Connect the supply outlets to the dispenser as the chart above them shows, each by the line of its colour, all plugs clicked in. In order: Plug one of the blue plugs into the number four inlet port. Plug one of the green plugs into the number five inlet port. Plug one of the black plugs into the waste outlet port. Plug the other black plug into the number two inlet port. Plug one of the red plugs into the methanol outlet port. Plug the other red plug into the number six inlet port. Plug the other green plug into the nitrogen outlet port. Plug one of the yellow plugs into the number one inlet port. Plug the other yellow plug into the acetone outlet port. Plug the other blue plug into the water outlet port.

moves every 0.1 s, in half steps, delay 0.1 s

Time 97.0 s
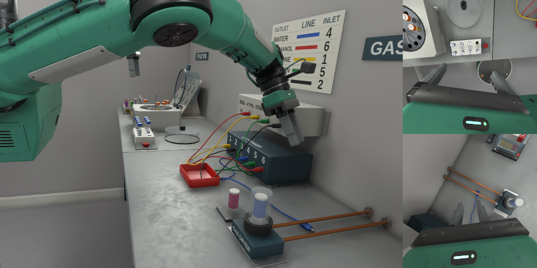C514 R564542402540586470441499419031e491477342 L428512550510599501507501400110e348497586

R503606477500532500500
R498602490500528500500
R497588497500524500500
R496564498500516500500
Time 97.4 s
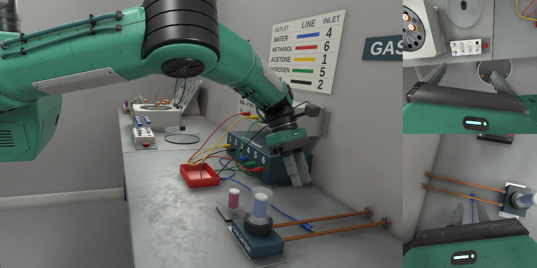C514 R566565396532587461424499435031e495487346 L428512550510599501507501400110e348497586

R496542498501508498500
R496520498501504498500
hold
hold
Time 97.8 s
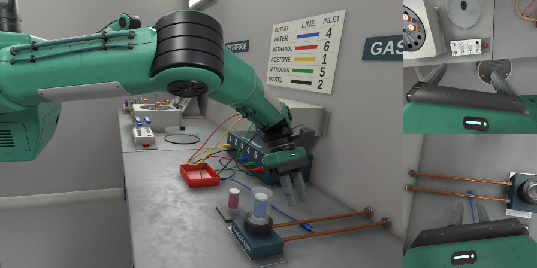C514 R566575396529586459418499442031e497493349 L428512550510599501507501400110e348497586

hold
R500526494500500500489
R501554487500502500500
R500554489
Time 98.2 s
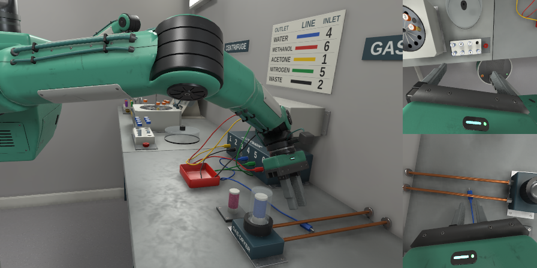C514 R566579395528586458418499443020e497494350 L428512550510599501507501400110e348497586

R500534496500502500500
R498516499
hold
hold
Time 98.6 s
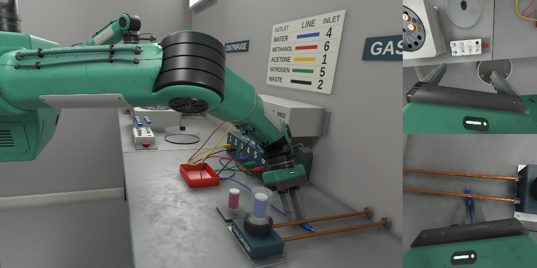C514 R566586394528586458417499444020e498499351 L428512550510599501507501400110e348497586

hold
R499500497500500500479
hold
hold
hold
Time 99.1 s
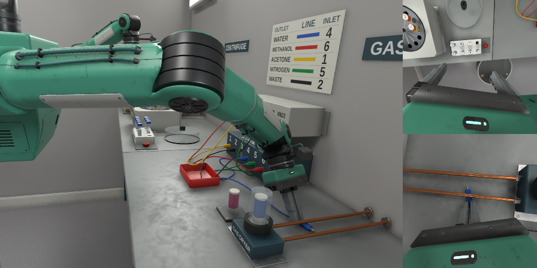C514 R566586394528586458417499444003e498499351 L428512550510599501507501400110e348497586

hold
hold
R496498498
R490496509
R483496521
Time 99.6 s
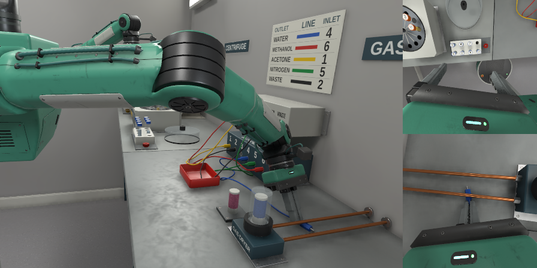C514 R566586394528586458417499444003e498499351 L428512550510599501507501400110e348497586

R479496530
R479498528e501492522
R487498516e502498516
R494498504e501502507
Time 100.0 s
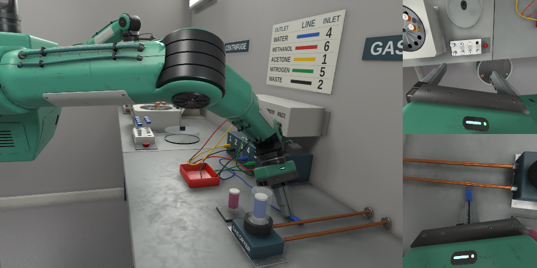C514 R562586401528586458417499443003e498498354 L428512550510599501507501400110e348497586

hold
hold
hold
R498496499500500500529
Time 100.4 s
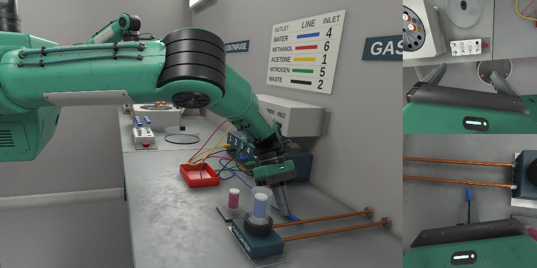C514 R561586401528586458417499444003e498498354 L428512550510599501507501400110e348497586

R500494496
R506494485
R515496474
R515502476
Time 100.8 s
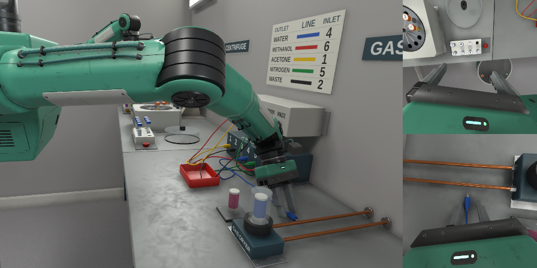C514 R563585399528586458417499444032e498497354 L428512550510599501507501400110e348497586

R507508483
R501506492
hold
hold
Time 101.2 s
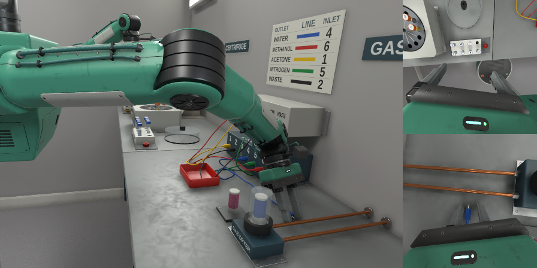C514 R564586396528586458417499444032e498498352 L428512550510599501507501400110e348497586

hold
hold
R498486499500502500500
R497470503500508500500
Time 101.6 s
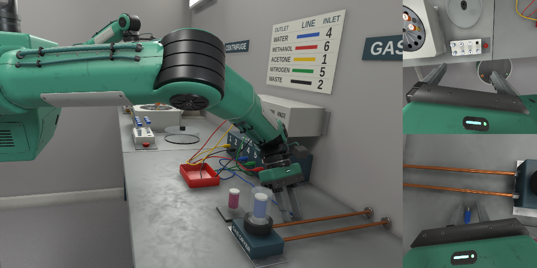C514 R564586396528586458417499444032e498498352 L428512550510599501507501400110e348497586

R492468518500520500500
R488480534500528500500
R488502534500530500500 L498498499
R491520527500526500500
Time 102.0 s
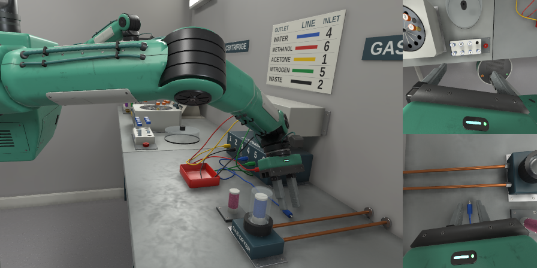C514 R563581402521586454409499458032e499497357 L428512550510599502507501400110e348497586

R495526513500514500500
R497522501
hold
R499502497
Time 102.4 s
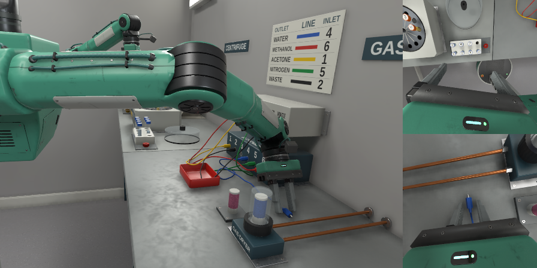C514 R562586404516586452406499467032e500501363 L428512550510599501507501400110e348497586

hold
hold
R499500497500500500468
hold
hold
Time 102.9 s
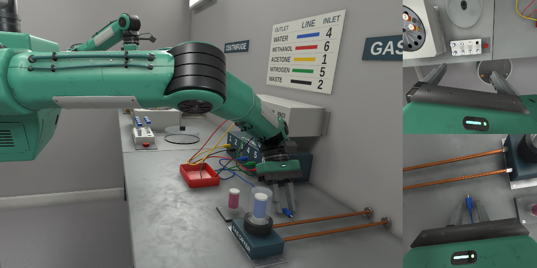C514 R562586404516586452406499467027e500501363 L428512550510599501507501400110e348497586

hold
R496496498
R492470499502492501500
R485436500502482501500
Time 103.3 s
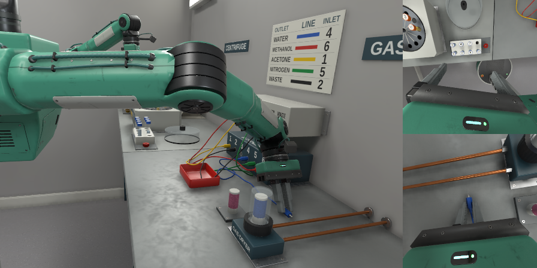C514 R562585404517586452406499466013e500501363 L428512550510599501507501400110e348497586

R475408503500468500500
R466396508500454500500
R458392517500448500500e476428453
R452394527500446500500e473430461
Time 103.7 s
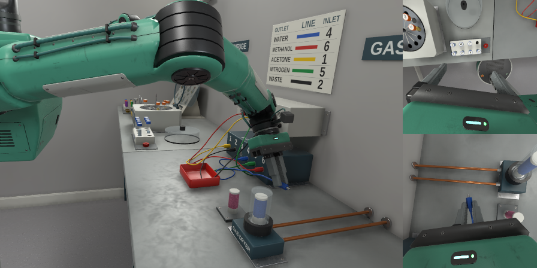C514 R556565406530586459420499441013e497489353 L428512550510599501507501400110e348497586

R444400540500446500500
R437408552499446502500
R435418566499444502500
R434432579500444500500
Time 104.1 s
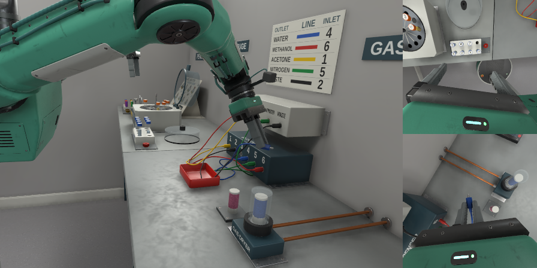C514 R543544417544586475451499413013e491475345 L428512550510599501507501400110e348497586

R435452592500446500500
R439470604502446501500e500480541
R444488613502444501500e506488552
R448498615502444501500
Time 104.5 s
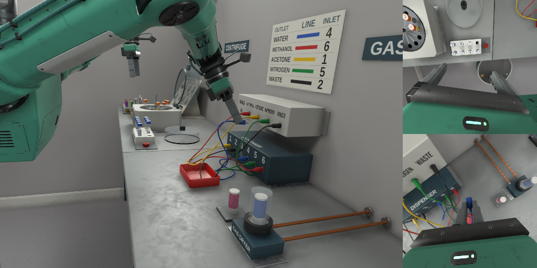C514 R530534439550586495492499400013e489468350 L428512550510599501507501400110e348497586

R453504606502450501500
R456506599502456501500
R457506597500470500500
R456506601500486500500e502502594
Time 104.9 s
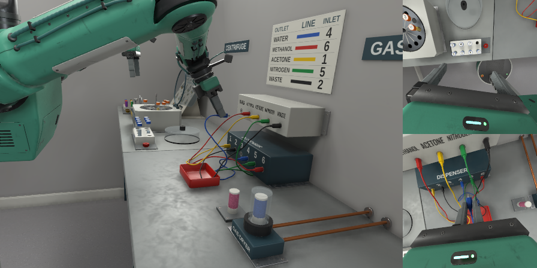C514 R520535463548587513528499404013e491469362 L428512550510599501507501400110e348496586

R453506608e494498608
R454506609e490506613
R468508612e484514615
R492508612
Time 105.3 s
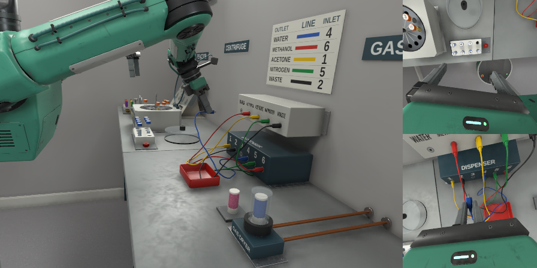C514 R510537488547587514531499405013e490469385 L428512550510599501507501400110e348497586

R531506602503498499500
R567504584
R586502558
R589500537
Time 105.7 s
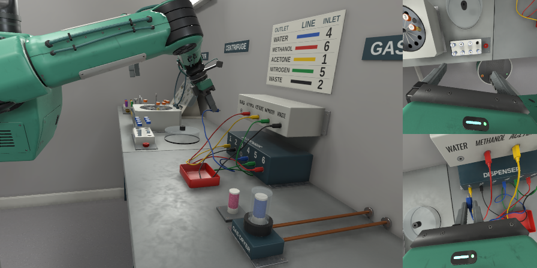C514 R519539510547587515532499405013e486476407 L428512550510599501507501400110e348496586

R569500520
R546498509
R524496499
R508496497
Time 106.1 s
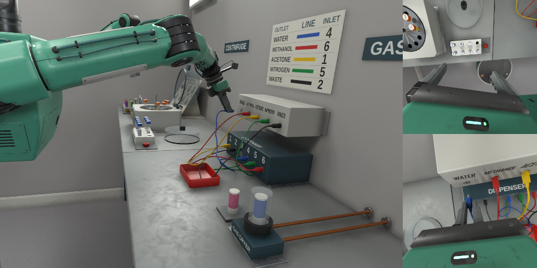C514 R532540514547587515532499405013e485483415 L428512550510599501507501400110e348496586

hold
hold
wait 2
R514498502
R527498507
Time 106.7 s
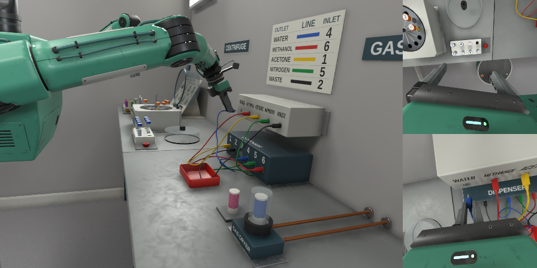C514 R533540515548587515532499405013e485483415 L428512550510599501507501400110e348496586

R526498506
R520498504
R518496503
R518496503
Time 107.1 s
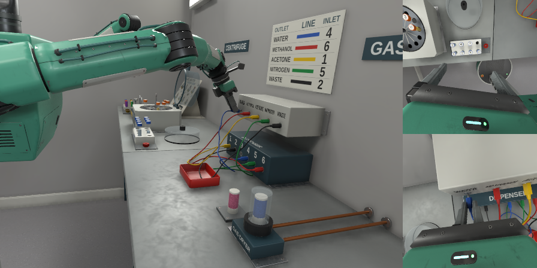C514 R539540516547587515532499405013e484486419 L428512550510599501507501400110e348496586

R523500503
R524500504
R521500502
R517500501
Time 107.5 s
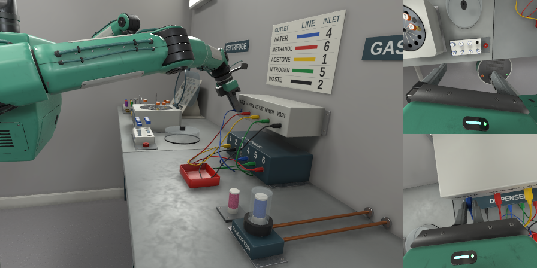C514 R541540517546587515532499405014e482488422 L428511550510599502507501400110e348496586

R509500499
R500500496
hold
R499498497
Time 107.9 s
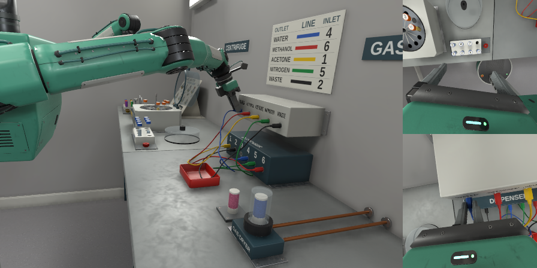C514 R541540517547587515532499405013e483488421 L428512550510599501507501400110e348496586

R499498497
hold
R499498497501500498518
hold
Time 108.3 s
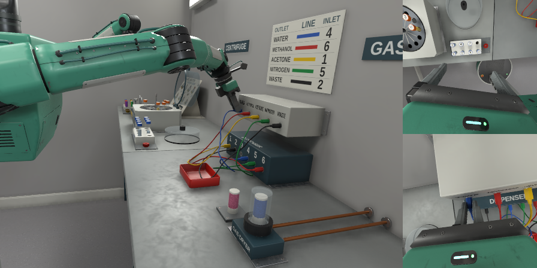C514 R541540517547587515532499405013e483487421 L428512550510599501507501400110e348496586

hold
hold
R496494494
R482472490
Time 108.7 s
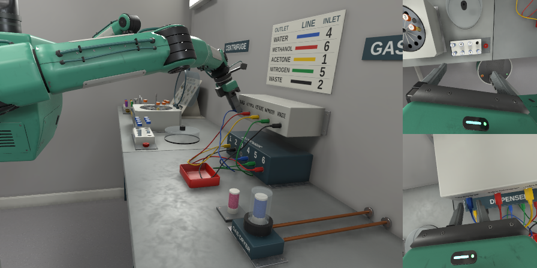C514 R541540517548586515532499405031e483487421 L428512550510599501507501400110e348496586

R465448485501500498500
R444432479502500494500
R427426474503500493500
R419426470503500493500
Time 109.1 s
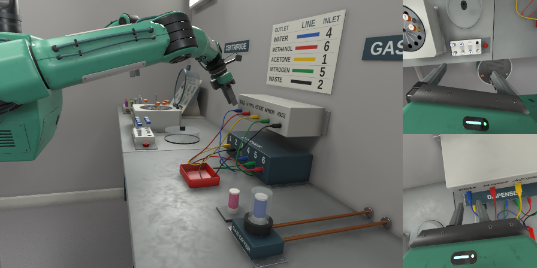C514 R534530515550585516532499405031e484479415 L428512550510599501507501400110e348496586

R419430470503502493500
R425438473502502494500
R430446475500500494500
R448458480
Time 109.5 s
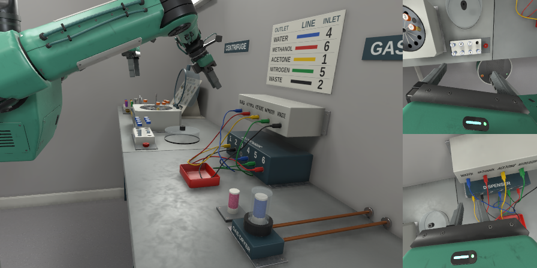C514 R516515509555582518531500405031e482465406 L428512550510599501507501400110e348496586

R464472487e487476495
R482486492
R493494495
hold
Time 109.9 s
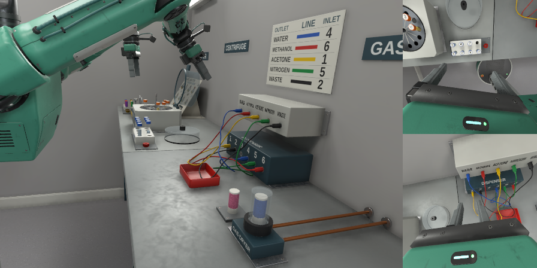C514 R508509506556581518532499405031e479459403 L428512550510599501507501400110e348496586

hold
hold
hold
hold
